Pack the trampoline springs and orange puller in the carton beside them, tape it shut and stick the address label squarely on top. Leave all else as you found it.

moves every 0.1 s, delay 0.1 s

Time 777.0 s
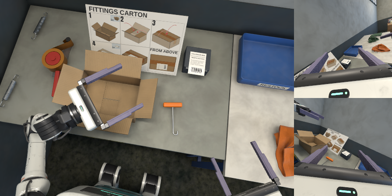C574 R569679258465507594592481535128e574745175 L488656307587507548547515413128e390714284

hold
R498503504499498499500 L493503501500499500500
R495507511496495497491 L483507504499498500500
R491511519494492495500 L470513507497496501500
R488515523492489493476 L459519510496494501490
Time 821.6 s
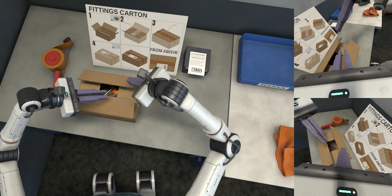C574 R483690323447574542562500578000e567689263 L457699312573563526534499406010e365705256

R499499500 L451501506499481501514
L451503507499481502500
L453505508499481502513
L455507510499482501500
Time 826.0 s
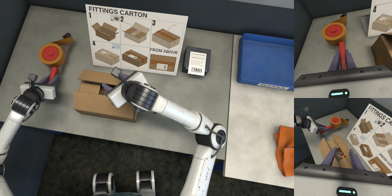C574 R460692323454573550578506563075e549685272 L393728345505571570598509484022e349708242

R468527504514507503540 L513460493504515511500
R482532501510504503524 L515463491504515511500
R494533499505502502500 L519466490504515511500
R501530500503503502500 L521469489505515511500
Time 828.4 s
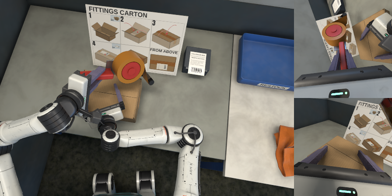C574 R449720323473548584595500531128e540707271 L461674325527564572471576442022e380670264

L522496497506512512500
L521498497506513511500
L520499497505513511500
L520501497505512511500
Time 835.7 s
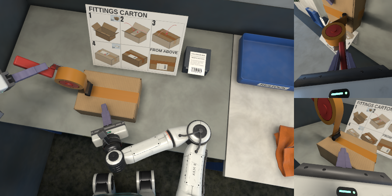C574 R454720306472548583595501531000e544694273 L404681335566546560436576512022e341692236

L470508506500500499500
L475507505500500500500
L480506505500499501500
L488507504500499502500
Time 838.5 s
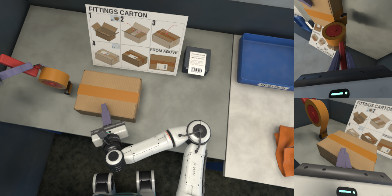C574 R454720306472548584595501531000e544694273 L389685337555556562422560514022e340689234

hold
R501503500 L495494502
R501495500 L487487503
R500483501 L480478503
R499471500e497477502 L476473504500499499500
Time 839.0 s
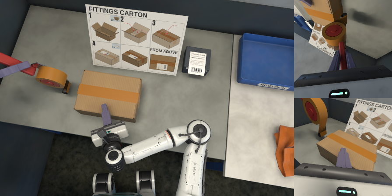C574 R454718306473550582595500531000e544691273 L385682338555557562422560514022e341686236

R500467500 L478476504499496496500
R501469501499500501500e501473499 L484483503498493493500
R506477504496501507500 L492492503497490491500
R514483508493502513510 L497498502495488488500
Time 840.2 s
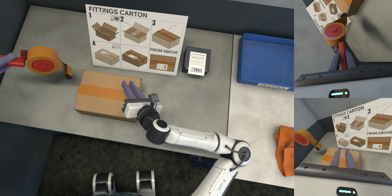C574 R482697324458548577585551514020e578692254 L378680342545549575456585471022e337689230

R539510520497508517500 L506516503494488486500
R538512517498509517505 L506517502494487487500
R538515514499509517500 L507518502495487486500
R539518512499509516500 L507518503495487486500
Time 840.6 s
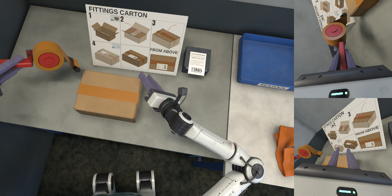C574 R499701333456541580569572502030e589697240 L380688344537548579479588457022e336691227

R539520510499510516500 L507518503494488486500
R540521508499510516500 L507518503495488486500
R543522505499511516500e513496470 L507518503495487486500
R543521504500511515500 L507518503495487487500
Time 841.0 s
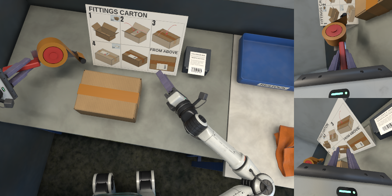C574 R517710337459531586549587492030e596700226 L383696346530548582506585448022e336694227

R534516502500509511500 L505513502496491489500
R525512500500506508500 L503508501498494492500
R522508500500506507500 L502506500499494493500
R521509500500506507500 L503506500499494494500
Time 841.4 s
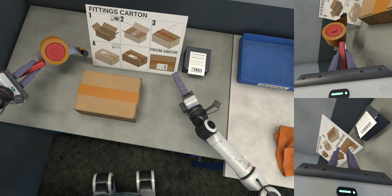C574 R532717338465524591531594487030e599699216 L385703347525550583526579445022e337696228

R521509500500505506500 L503506501499495494500
R523509500500506506500 L503507501499494493500
R526509500501507507500 L502507501499493493500
R527510499501507507500 L502506501498494493500e502501503
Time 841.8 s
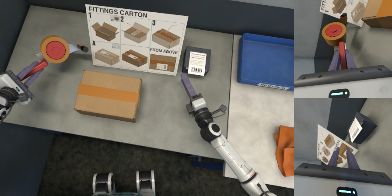C574 R541721338471521593520597485030e600702211 L386707347521551584538574445022e338698229

R529510499501507507500 L502507501498493492500e502501503
R532510499501509509500e490531482 L503510501497490489500e504504505
R529509498501508508500e489530484 L503512501496488487500e505506507
R516505498500505504500 L502510501496487487500
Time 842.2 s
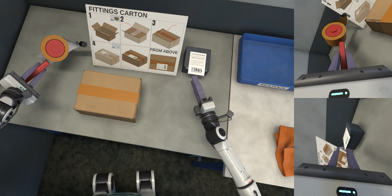C574 R554725338479516596507599485030e597714203 L387711348516553583554566447022e339699231

L501510500496487487500
L501510500497487487500
L501510500497488487500
L501509500496488487500
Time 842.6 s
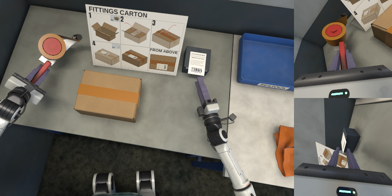C574 R558727337483516597503599484030e595718201 L388717348509558581577548458022e342703235

L501510499496487487500
R500500500 L502513499496487487500
L503516499497488487500
L503519499497488487500
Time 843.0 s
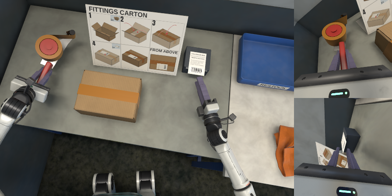C574 R558727337483516597503599484030e595719201 L389723348505563577592528472022e345706238

L505523498496487487500
L506526499496487487500
L506525499497489488500
L504522499498492491500
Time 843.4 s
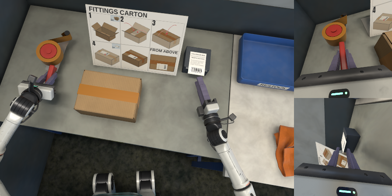C574 R558727337483516597503599484030e595719201 L391734347502569572599507490022e349711239

L502518499499495495500
L501516500501498498500
L500513500
L500509500
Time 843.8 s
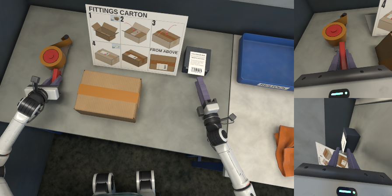C574 R558727337483516597503599484030e595719201 L392742347503571571600500496022e350714239

L500506500500499500525
hold
L500500500
hold
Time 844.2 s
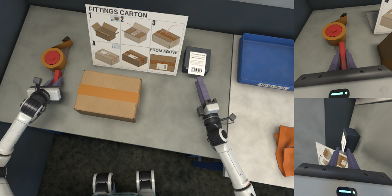C574 R558727337483516597503599484030e595719201 L392745347502571570600500497022e350715239

hold
hold
hold
hold
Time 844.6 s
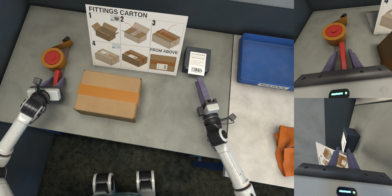C574 R558727337483516597503599484030e595719201 L392745347502570571600500497047e350715238

hold
hold
R499502507 L500493496499500500503
R498504514e493512512 L500484491500501500506
R497505519e489516517 L500475487500502500500
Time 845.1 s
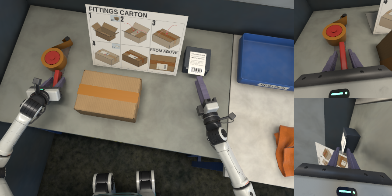C574 R558728340483516597503599484030e594721204 L392742345503571571600500496053e349714238

R496505521e489515519 L502468483500504500500
R496504518 L510465477501510500500
R497503512500500500470 L518465473503516500500
R499501505 L522465471503518499500
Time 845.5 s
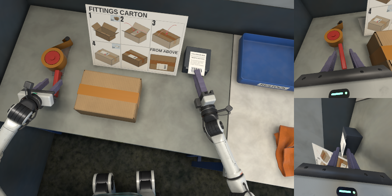C574 R556729347483516597503599485030e591725210 L394729337510569571599500486053e345710235

R500501501 L524466471503518499500
R500501500 L525469472503517499500
L523474474503516499500
L515483482502511499500
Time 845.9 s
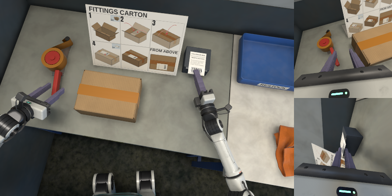C574 R556730348483516597503599485003e590726211 L404715325529565570592501461053e339704229

L507492492501505499500
L503498498
hold
hold
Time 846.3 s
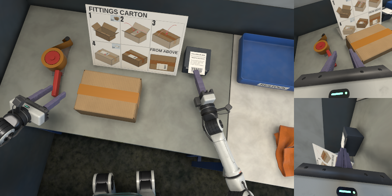C574 R556729348483514597502599486000e590726211 L407711321535564568589501454053e337703227

R500497500e500500500 L507498499499504500497
R500490500e499501501 L515496498499509500500
R500479500e499500503 L523493496500513500500
R500473499 L529491494501517500500
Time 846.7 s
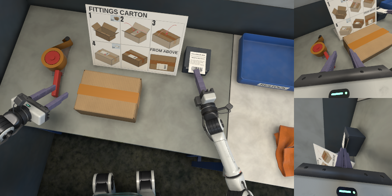C574 R556724348483516597502599485000e589727212 L413710320543565563583500444050e339703230

R500470499 L532489494501518500460
R499469500501499499500 L532489494500519500460
R492465497504495498500 L531490493500519500471
R483462494506490496500e517466500 L530491493500518500500
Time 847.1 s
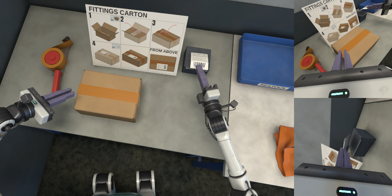C574 R556712348481515597504599486000e591723214 L426706317557564551566501425009e343703236

R476462492506487495500e518458501 L524492494500514500500
R472464490505487496500e514460502 L517494496500510500500
R469466489503487496500e510464504 L509497498500506500500
R467468488502487496500e506470506
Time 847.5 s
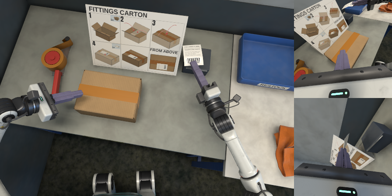C574 R543694344463509592513599496000e599704215 L435702315566565538550501413000e349703244

R465470488502486497500
R462474487501485497500
R459478486500484497500
R457481485500482497500
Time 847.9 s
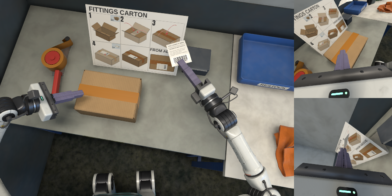C574 R529684339447510584518598500000e599699218 L435702315566564538550501413000e349703244

R457485485500481496500
R458490486499481497500
R460495486498481498500
R462500485497481498500
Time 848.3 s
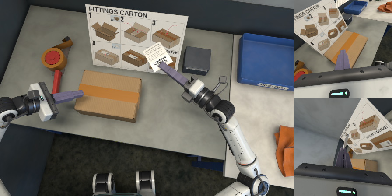C574 R510678333426514566522597504000e593704229 L435702315566564538550501413000e349703244

R463505484497481498500
R464508484497481498500
R466511484497481499500
R467514483496482500500
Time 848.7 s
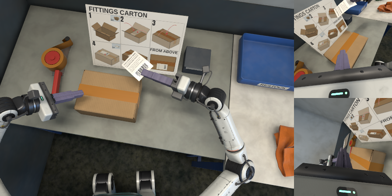C574 R494680326411519541523597507000e585708241 L435702315566565538550501413000e349703244

R468517483496482500500
R468520482495482500500
R468524481495482501500
R468526480495482502500
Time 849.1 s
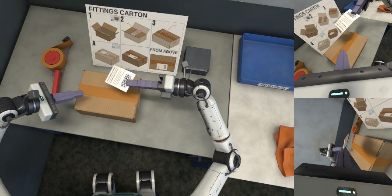C574 R478690317402520510520598506000e573714252 L435702315566564538550501413000e349703244

R470528480495483502500
R472528481495485502500
R478524485496489502500 L500500499
R485518490497493501500
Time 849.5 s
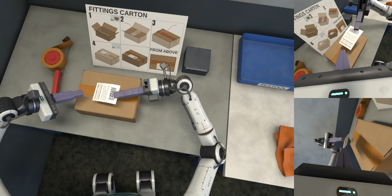C574 R466701309402516486516599503000e562720256 L435703315566564538550501413000e349703244

R493509495499496500500
hold
R500500500
hold
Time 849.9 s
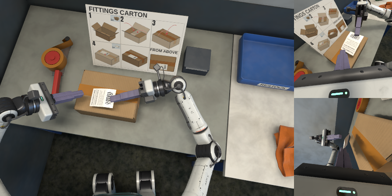C574 R464704308403516483515599503000e561720257 L435702315566564538550501413000e349703244

R500501501
R499505501
R498509500
R497514500 L503503500
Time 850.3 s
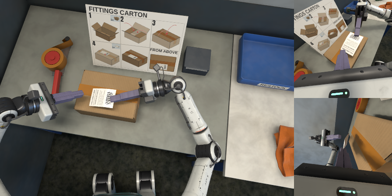C574 R464705308403516483516599503000e560721257 L435702315566564538550501413000e349703244

R497518501 L506507499
R500518501 L510510498
R502516500500501500500 L513512498
R504516499 L515514498
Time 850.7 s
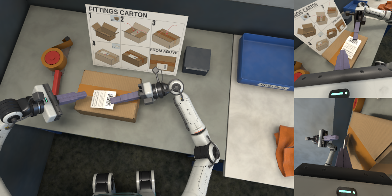C574 R463712308403516483515599503000e560723256 L438706314566564538550501413000e350704244

R504515499 L514514498
R504512500 L514514498
R503508500 L513514498
L511514498
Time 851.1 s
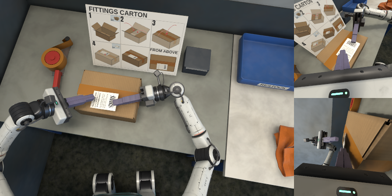C574 R465718308403516484515599503000e561726253 L445713313566564538550501413000e352708245

L508514498
L504513499
L502512500
L500511500
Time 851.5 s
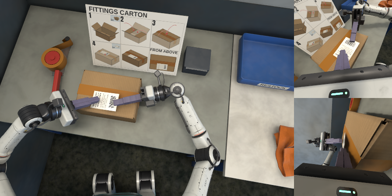C574 R465719308403516484515599503000e561726253 L448718312566564538550501413000e353710244

L500508500
hold
L499504500499500500500
R500501500
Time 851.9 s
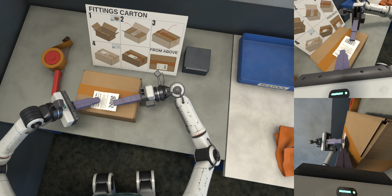C574 R465719308403516484516599503000e561726253 L448720313567564539550501413000e352711243

hold
hold
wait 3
R500499500500500500510
R500498500500500500508
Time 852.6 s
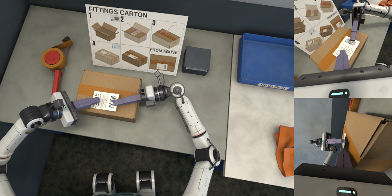C574 R465719308403516484515599503000e561726253 L448720313567563539550500413000e352712243

R501498500500499500510
R503499501 L500504500
R510499502
R521499504
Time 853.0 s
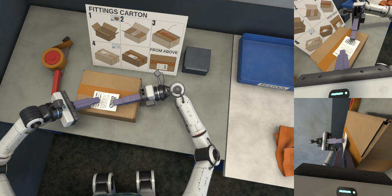C574 R465718308403516483515599503010e561726253 L448720313567563539550500413000e352712243

R525501505
R521504505
R514505503
R509506502
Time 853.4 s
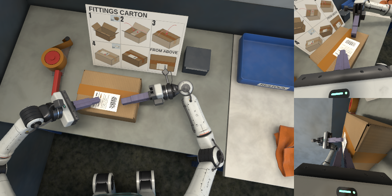C574 R474718310403515483515599503009e564725252 L448720313567563539550500413000e352712243

R506507501 L503504499
L509504498
L516504498
L522504497
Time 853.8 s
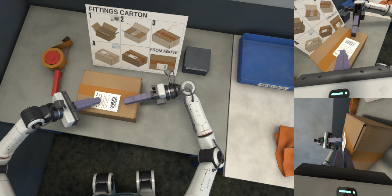C574 R476718310402514483514599503009e564725252 L450720312567563539550500413000e354712245

L526504495
L527504495
L527504496
L527504496
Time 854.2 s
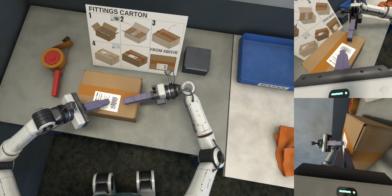C574 R476718310402514483514599503009e564725252 L460720310567563539550500413000e359712249

L523504496499500501513
L516504497
L509504499499500501534
L502504500
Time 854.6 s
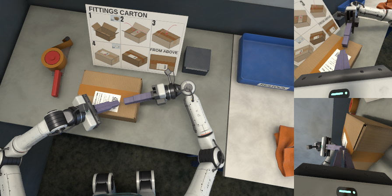C574 R476718310402514483514599503009e564725252 L469720309567564539550500413000e365713253

L494504501499500500528
L484504503
L477504504
L472504505
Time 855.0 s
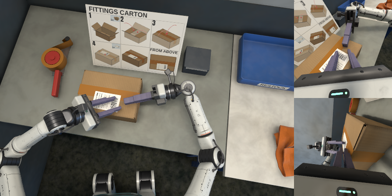C574 R476718310402514483514599503009e564725252 L467720309567563539550500413038e363713252

L471504505
L470504506
L471504506
L473504505
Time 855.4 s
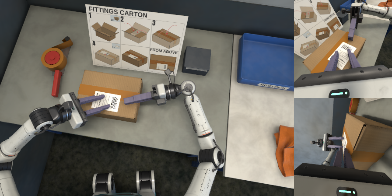C574 R476718310402514483514599503009e564725252 L453720312567563539550500413038e354712245

L479504504
L488504502
L495504501
hold
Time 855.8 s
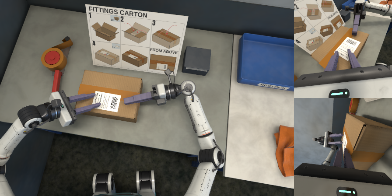C574 R476718310402514483514599503009e564725252 L446720313567563539550500413038e351711242

hold
hold
R505500502 L500496500
R508493502 L500487500
